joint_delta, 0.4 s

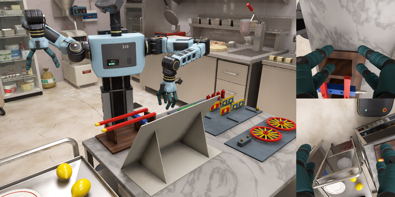R joints 44 132 -20 124 -48 97 104, 263 -395 365, 0 1 -100, 0 100 1, 112, tips 19 -66 131, 19 66 131, -19 66 131, -19 -66 131. L joints 95 57 -101 118 -84 82 80, 395 185 136, -9 -6 -99, 94 34 -10, 39, tips 19 28 131, 19 -28 131, -19 -27 131, -19 28 131. Torso joints 715. Base. Camera 1523 -227 645, -90 25 -37, 28 96 -2

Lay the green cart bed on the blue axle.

R499500501500499500501500 L468820466634404501339501i500500500m500499500r500501500 B500500500
